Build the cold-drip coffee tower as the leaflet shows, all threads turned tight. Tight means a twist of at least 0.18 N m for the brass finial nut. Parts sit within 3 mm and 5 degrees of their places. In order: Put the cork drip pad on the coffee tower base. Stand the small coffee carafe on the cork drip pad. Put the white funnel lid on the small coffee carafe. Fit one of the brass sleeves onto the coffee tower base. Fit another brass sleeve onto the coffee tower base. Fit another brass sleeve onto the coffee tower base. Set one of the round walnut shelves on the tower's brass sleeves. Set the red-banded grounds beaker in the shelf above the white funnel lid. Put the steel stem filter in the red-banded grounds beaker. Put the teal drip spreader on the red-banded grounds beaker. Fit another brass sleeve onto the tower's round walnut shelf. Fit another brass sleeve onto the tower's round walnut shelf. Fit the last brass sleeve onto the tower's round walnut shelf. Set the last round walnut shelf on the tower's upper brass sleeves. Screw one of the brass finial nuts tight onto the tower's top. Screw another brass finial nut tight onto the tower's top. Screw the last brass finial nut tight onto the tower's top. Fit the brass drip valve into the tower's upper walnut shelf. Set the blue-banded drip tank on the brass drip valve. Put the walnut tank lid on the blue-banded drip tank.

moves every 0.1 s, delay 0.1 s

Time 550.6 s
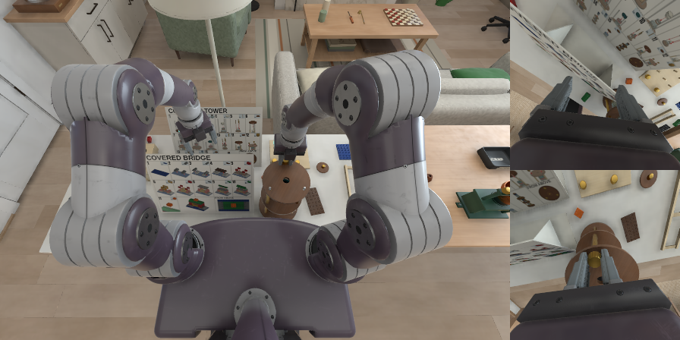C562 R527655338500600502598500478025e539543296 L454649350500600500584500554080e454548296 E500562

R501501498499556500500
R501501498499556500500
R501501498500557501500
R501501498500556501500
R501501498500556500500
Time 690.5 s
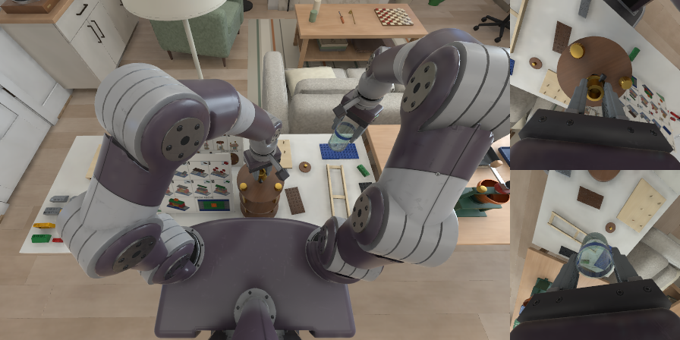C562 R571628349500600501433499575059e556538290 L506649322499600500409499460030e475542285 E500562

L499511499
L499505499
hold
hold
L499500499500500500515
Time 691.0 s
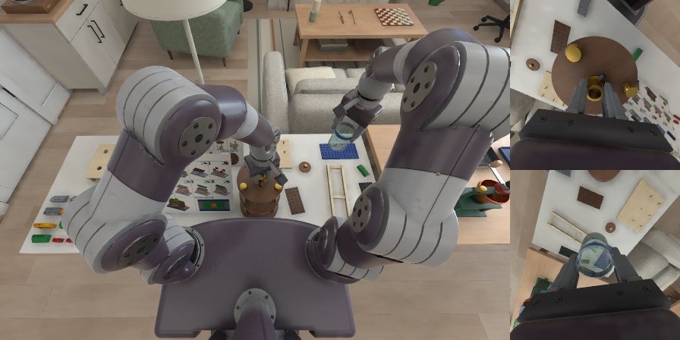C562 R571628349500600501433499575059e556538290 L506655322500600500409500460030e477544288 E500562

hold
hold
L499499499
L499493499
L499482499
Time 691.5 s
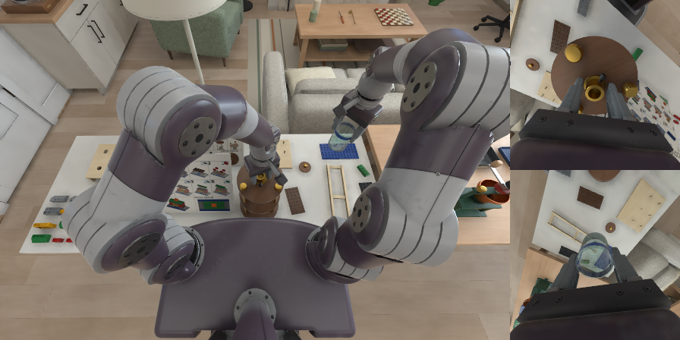C562 R571628349500600501433499575059e556538290 L506655322500600500409500460045e477544288 E500562

R492498496500497500500 L494477499500499500500
R480497491500493500500 L485482500500496500500
R467495486500488500500 L473490502500491500500
R456494482500484500500 L461496504500486500500
R450494480500482500500 L452500506500483500500
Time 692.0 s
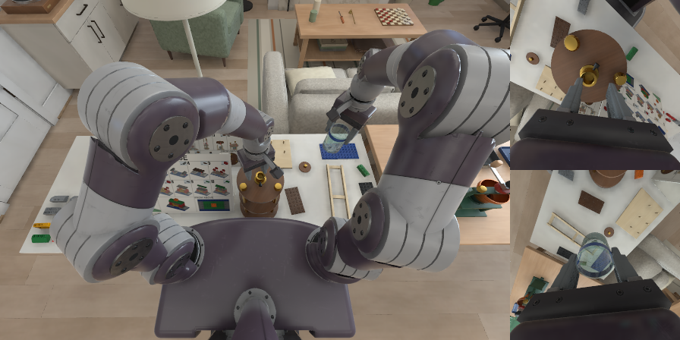C562 R561627345500600501424500565059e551535284 L497647323500600500413500451045e468539283 E500562

R450494479500482500500 L450502506500482500500
R450494479499482501500 L450503506500481501500
R451494480499482501500e495499492 L451506505500481501500e485497506
R451494480499481501500 L451510506500481501500
R451495479500481501500 L451513506500481502500
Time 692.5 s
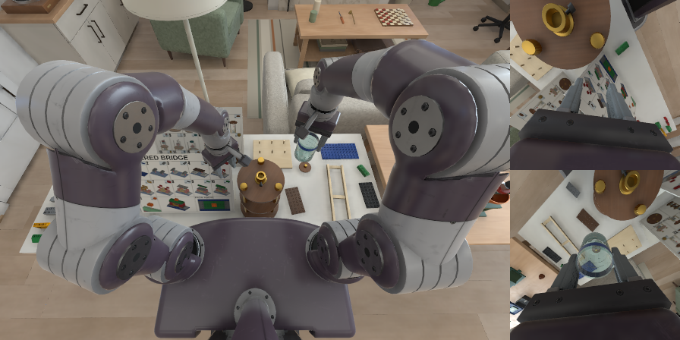C562 R538625336501600501408500540059e546534277 L474648326501600500431501427045e461538283 E500562

R450495479500481501500 L452516506500481502500
R451494480499482501500 L454518506501482501500
R455494481499483501500 L454520506501482501500
R462496485499486501500 L454521505500482501500
R474497490500490501500 L458520505500483502500
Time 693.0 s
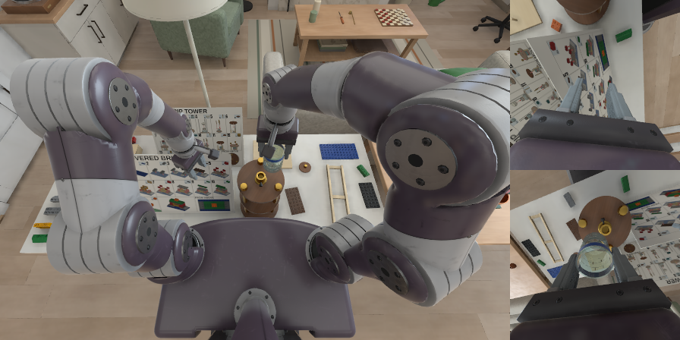C562 R512623326501600501400501507059e542533273 L449658330501600500460500408045e452542292 E500562

R489498495 L466517505500485502500
Re496491505 L478511502500490501500
R501499499499500500500 L490505501
Re497491504 L498501500501499501500
Re498491503 L500499499
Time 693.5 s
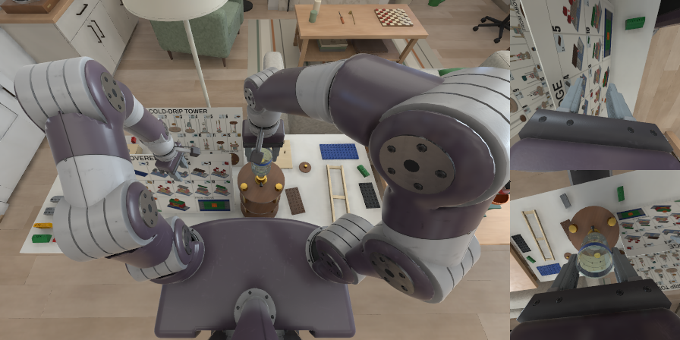C562 R506623323500600500400500498059e541533273 L434665331501600499481499402045e443548298 E500562

Re499491502
hold
Re498491502
R501499499
hold
hold
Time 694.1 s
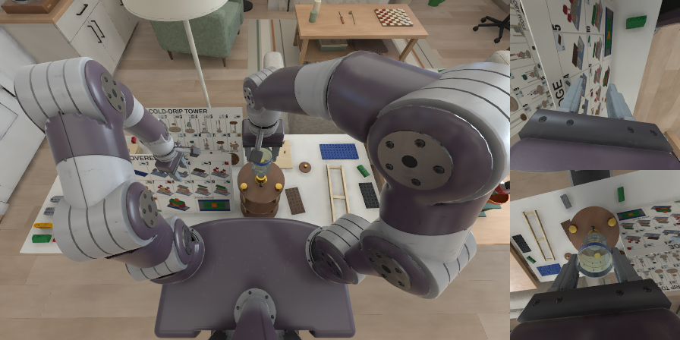C562 R506623323500600500400500498059e540533273 L433665331500600500481500402045e443547298 E500562

R501499498 L502499500
hold
R501499499
Re499492502
Re498491502
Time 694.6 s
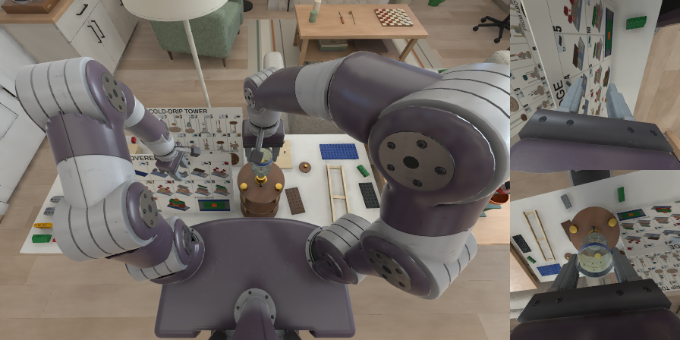C562 R506622323500600500400500498059e540532273 L434665332500600500481500402045e443547298 E500562

hold
hold
R501499499 L501499499
R501494499e500495499 L501494499e501495500
R501486499e500486499 L501486499e500487500
R501478499e500480499 L501478499e501479500
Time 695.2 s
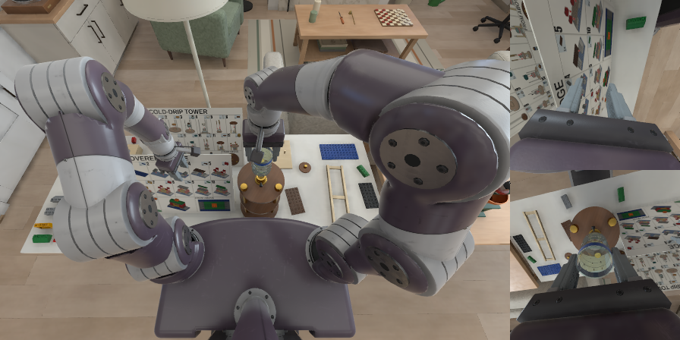C562 R506622323500600500400500498059e540533273 L434665331500600500481500402045e444548298 E500562

R501475499e501478499 L500475499e501477499
R500475499e501478499 L500476499e501478498
R500479499e500479500 L501480499e500480501
R501488499e499484501 L501488499e500486504
R501496499
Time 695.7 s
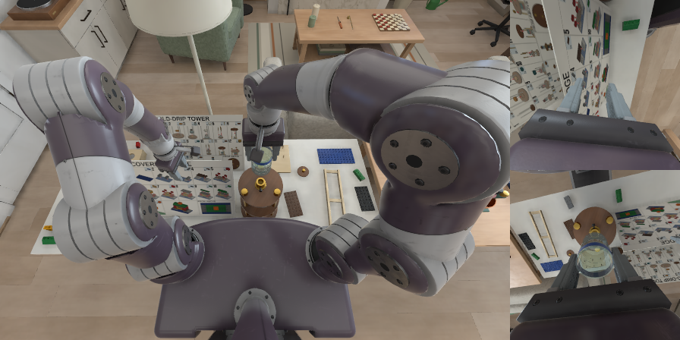C562 R506622323500600500400500498059e541533273 L434664332500600500481500402045e444548298 E500562

hold
hold
hold
hold
R501508499
R501518499
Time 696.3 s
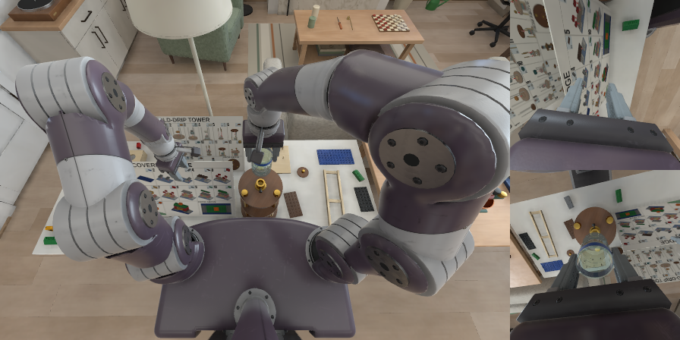C562 R506623323500600500400500498059e540532273 L434665332500600500481500402045e444547298 E500562

R501528500501500500500
R501533499
R501529499
R501522499
R501512499
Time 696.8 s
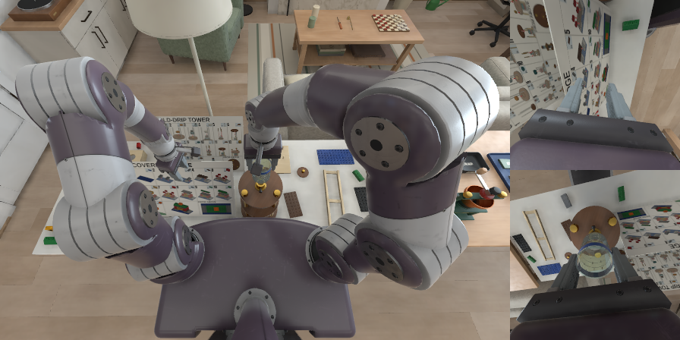C562 R506637323500600500400500498059e536535279 L434665331500600500481500402045e444547298 E500562

hold
hold
hold
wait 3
R501502498
R501506497
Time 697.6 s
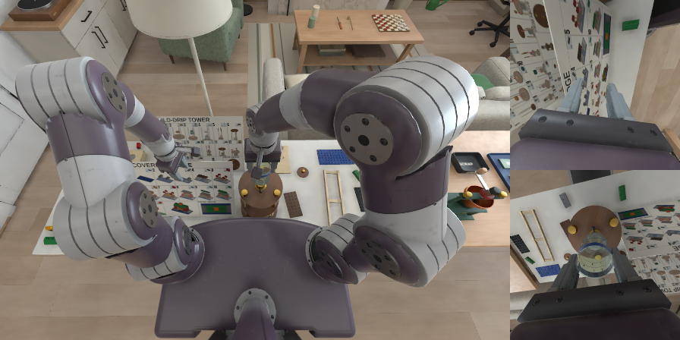C562 R506640323500600501400500498059e535536281 L434665331500600500481500402045e444547298 E500562

R501508497
R500508498
R500508499
R501508499
R501505499
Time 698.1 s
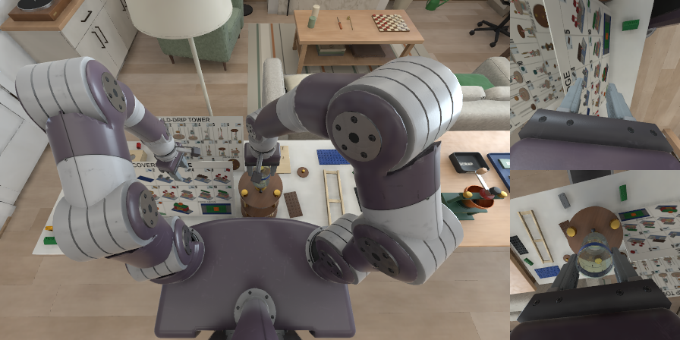C562 R506645323500600501400500498059e533538283 L434665331500600500481500402045e444547298 E500562

hold
hold
R501499499500500500514
hold
hold
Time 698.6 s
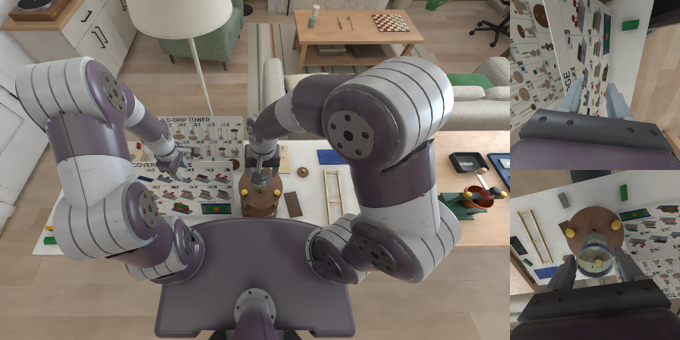C562 R506646323500600501400500498073e533538284 L434665331500600500481500402045e444547298 E500562

hold
R501497499
R501487499
R500477500
R501475506
R502480515
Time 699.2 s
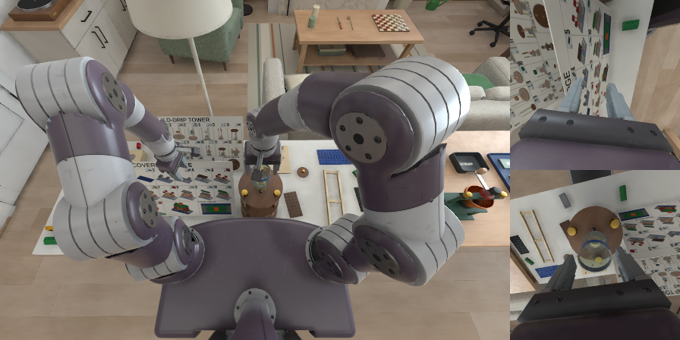C562 R506641323500600501400500498073e535536281 L434665331500600500481500402045e444547298 E500562

R503488525
R504496533
R510509533
R517522530
R523532524
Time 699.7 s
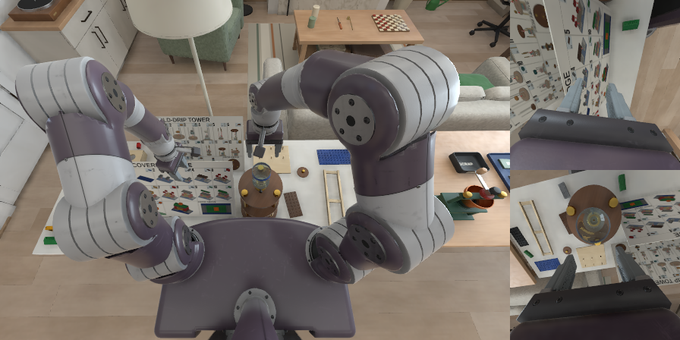C562 R508637336500600500400500498073e534538288 L434665331500600500481500402045e444547298 E500562

R525538519
R526542516
R527543514
R527543513
R527543513
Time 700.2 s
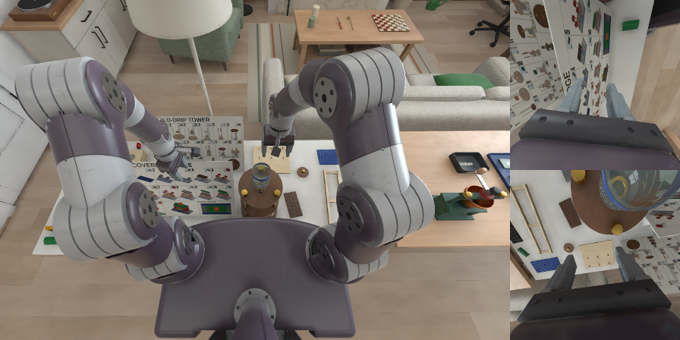C562 R522660349500600500400500498073e535551307 L434665331500600500481500402045e444547298 E500562

R526543513501500500500
R526543512
R527543512
R526542513501500500500
R526543513
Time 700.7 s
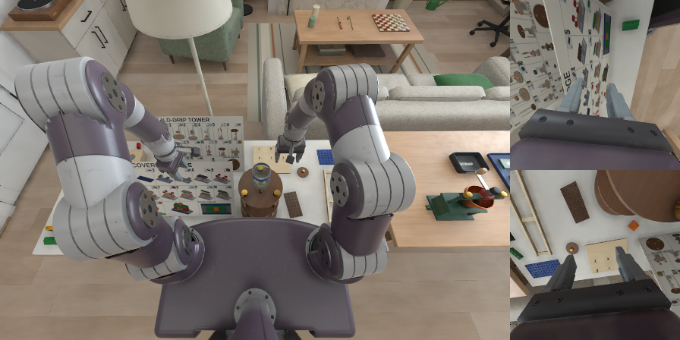C562 R536683356500600499400500498073e542568322 L434665331500600500481500402045e444547298 E500562

R526543513
R526543513
R527543513
R526543513
R526543513
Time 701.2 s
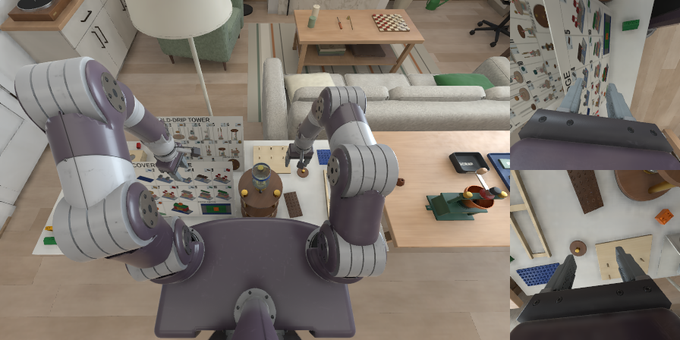C562 R549704363499600499400499498073e549585331 L434665331500600500481500402045e443547298 E500562

R526544513
R525541513
R522536511
R517528508
R510516504
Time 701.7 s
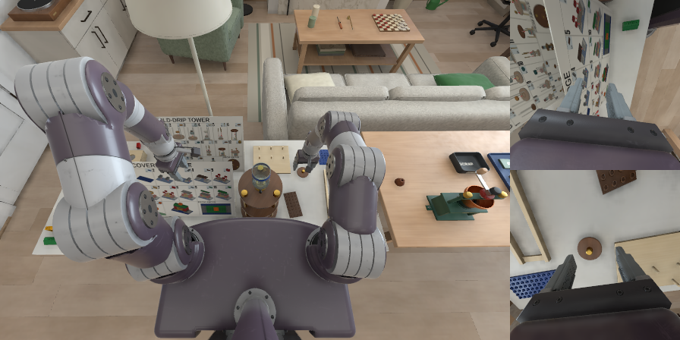C562 R562726371499600499400499498073e557609335 L434665331500600500481500402045e443547297 E500562

hold
hold
hold
hold
hold
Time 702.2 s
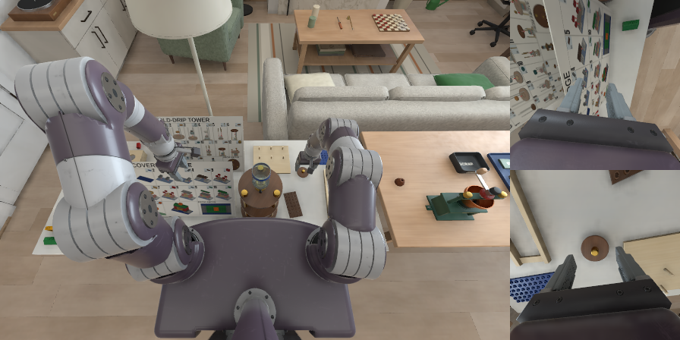C562 R564730372500600500400500498073e559614335 L434665331500600500481500402045e443547298 E500562

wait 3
R499499499
hold
hold
R500499500
hold
hold
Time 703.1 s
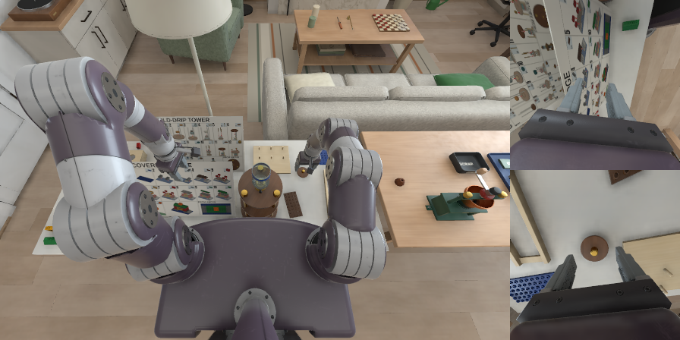C562 R564730372500600500400500498073e559614335 L434665331500600500481500402045e443547298 E500562

hold
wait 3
R500507499500500500463
R500515499
R500518499
R501516500
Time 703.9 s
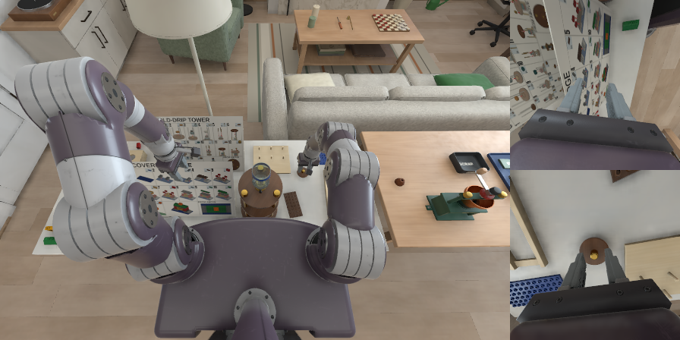C562 R564735372500600500400500498036e559618335 L434665331500600500481500402045e443547298 E500562

R500510499
hold
hold
hold
R500499500500501500473
hold
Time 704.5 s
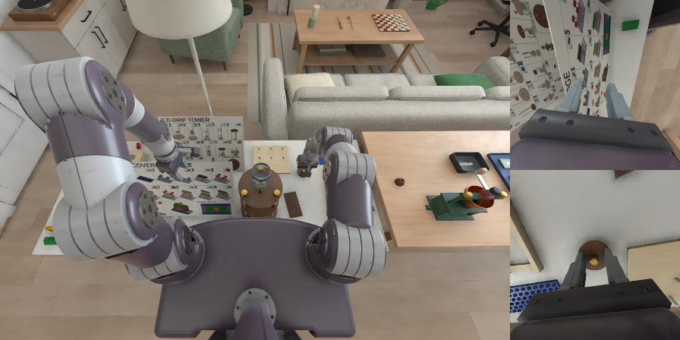C562 R564738372500600500400500498036e558622335 L434665331500600500481500402045e443547298 E500562

hold
hold
hold
R500499499500500500494
R500491499
R500478499
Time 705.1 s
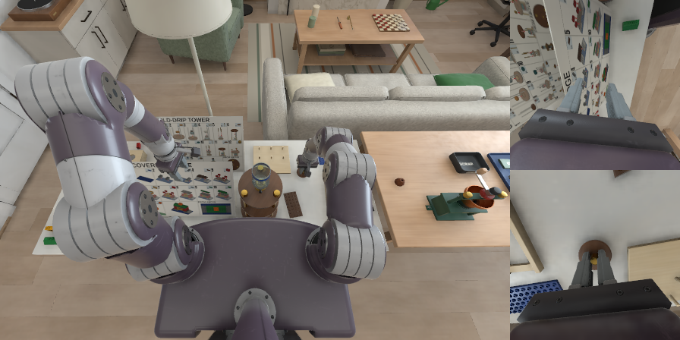C562 R564738372500600500400500499015e558623335 L434665331500600500481500402045e443547298 E500562

R497465496
R490456490
R485451487
R483450484
R482451484
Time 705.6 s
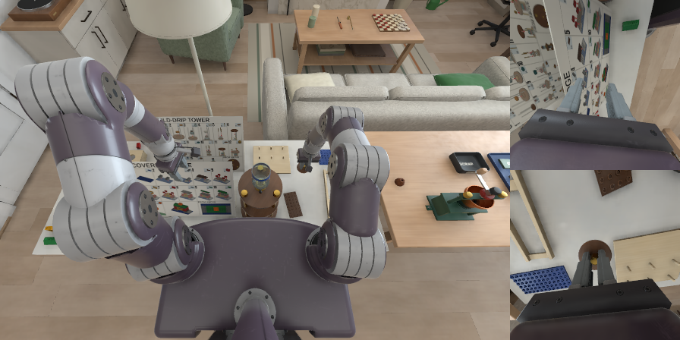C562 R560717369500600501400500499015e556602335 L434665331500600500481500402045e443547298 E500562

R482451484
R482450484
R482450484
R482451484
R482451484
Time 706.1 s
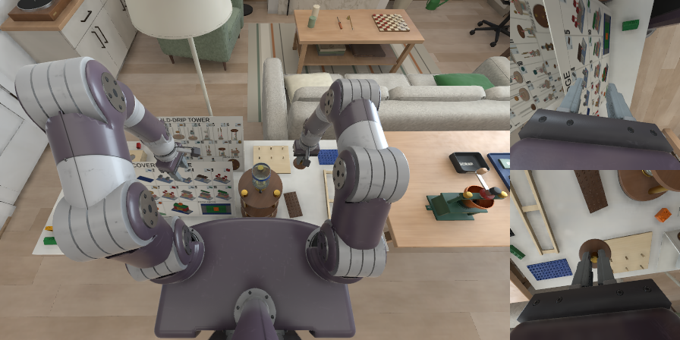C562 R550691361500600501400500499014e550576327 L434665331500600500481500402045e443547298 E500562

R482450484
R482451484
R482451484
R483451484
R482450484
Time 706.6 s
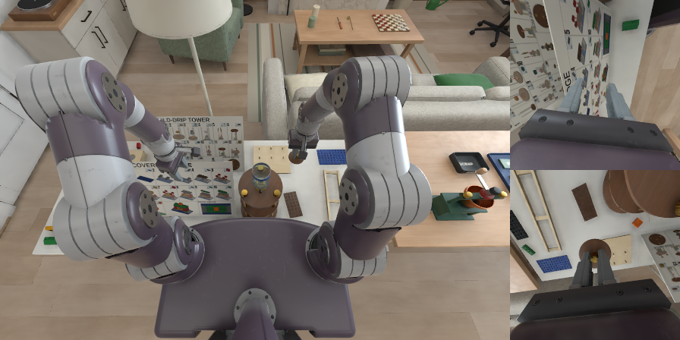C562 R541665352500600501400500499014e545555312 L434665331500600500481500402045e443547298 E500562

R482451484
R482451484
R481451483
R478455481
R473459477
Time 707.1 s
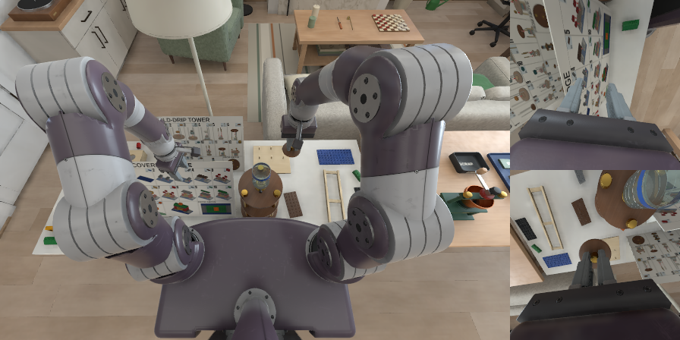C562 R531640344500600501400500499014e542540293 L434665331500600500481500402045e444547298 E500562

R468468472
R464481469
R462494467e493493484
R463503468e492495491 Le499499501
R471509474
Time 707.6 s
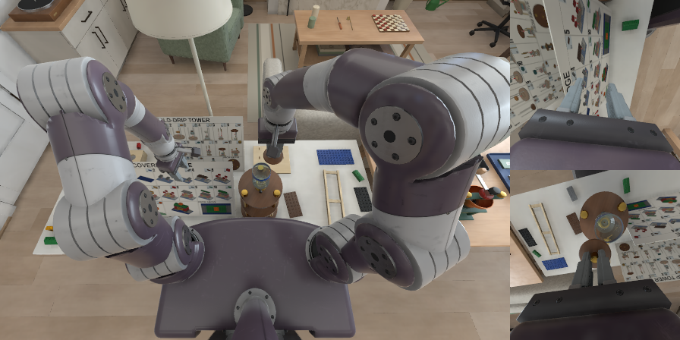C562 R513630329500600501400500499014e540534279 L434666332500600500481500402045e444548299 E500562

R482514482
R491513491
hold
R500501498
hold
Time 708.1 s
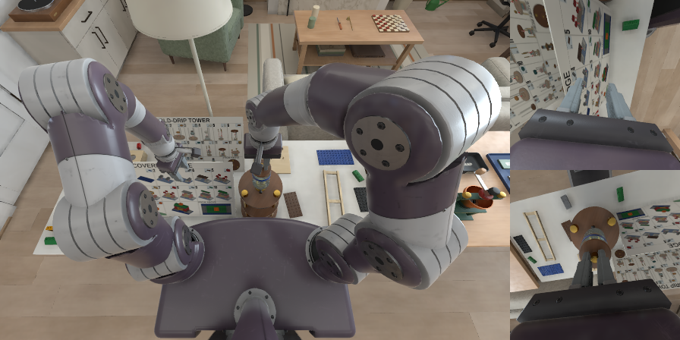C562 R506635323500600500400500499014e537535279 L434666331500600500481500402045e444548298 E500562

hold
hold
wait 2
R501501499
R501504499
R501506499
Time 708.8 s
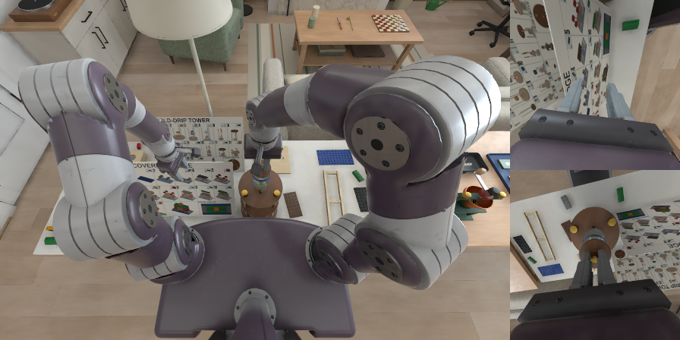C562 R506636323500600500400500499014e536535279 L434666332500600500481500402045e443548299 E500562

R501506499
hold
hold
hold
R501499499500500500515
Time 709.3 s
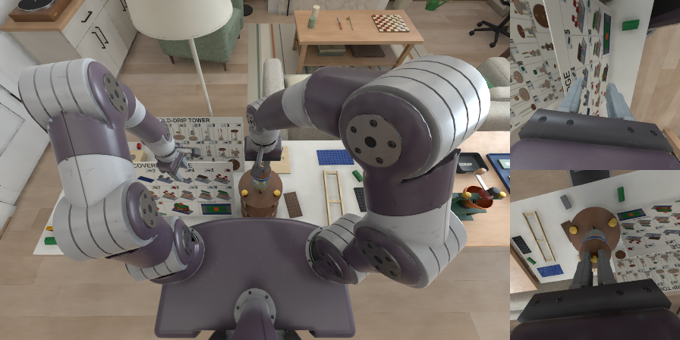C562 R506638323500600500400500499014e536536280 L434666331500600500481500402045e444548298 E500562

hold
hold
R500500499
R501494499
R503485499
R511482499e509491491 Le500500499
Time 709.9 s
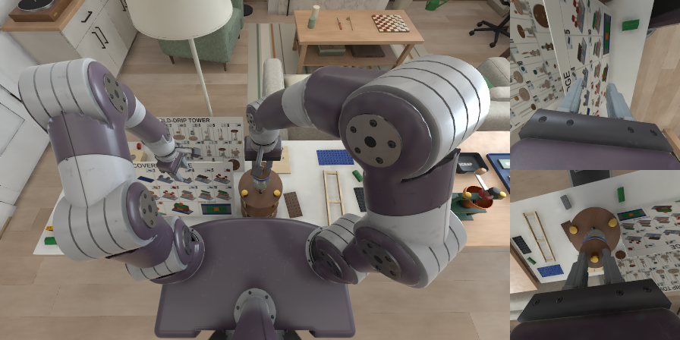C562 R506636323500600500400500499029e537535278 L434666331500600500481500402045e444548298 E500562

R523487500
R535493501
R545496502
R552496502
R554497502
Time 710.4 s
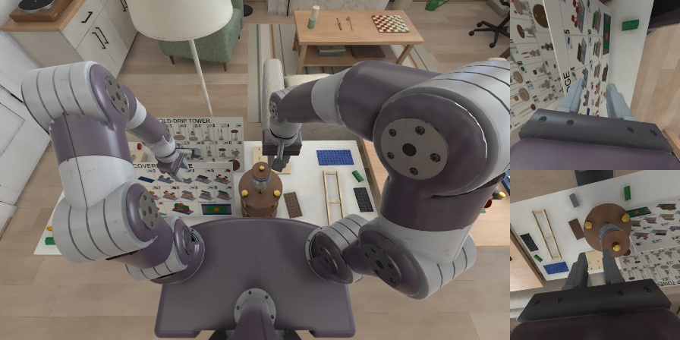C562 R520632324499600500400499499029e543533274 L434667331500600500481500402045e444549298 E500562

R550497502
R542497501
R528498500
hold
R503500499
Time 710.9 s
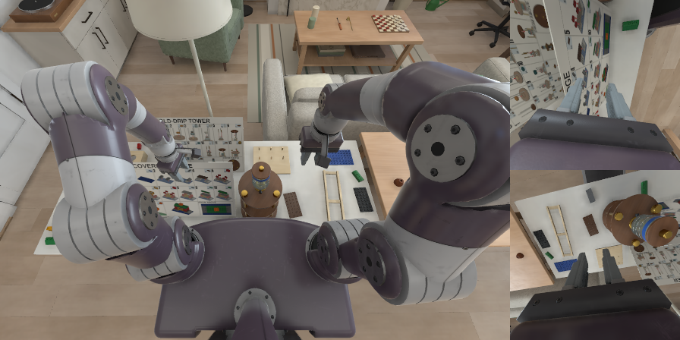C562 R543631325499600500400499499029e548532270 L434667332500600500481500402045e443549298 E500562

hold
hold
hold
hold
hold
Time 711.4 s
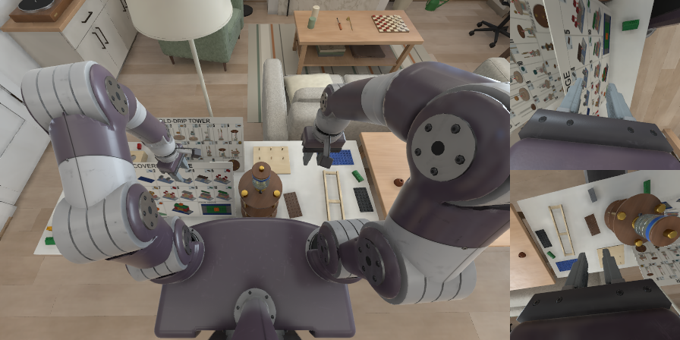C562 R543631325500600500400500499029e548532270 L434667332500600500481500402045e443549298 E500562

hold
hold
hold
hold
hold
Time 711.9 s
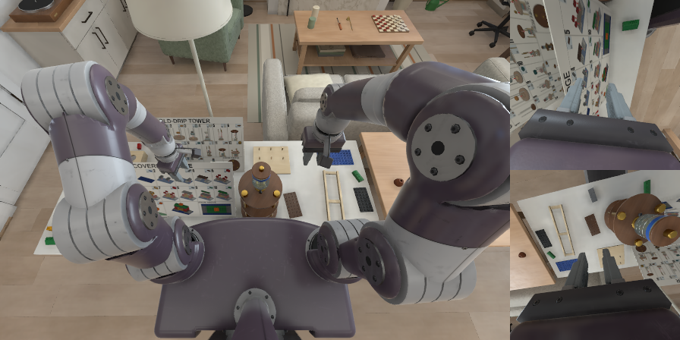C562 R543631325500600500400500499029e548532270 L434667332500600500481500402045e443549298 E500562

done
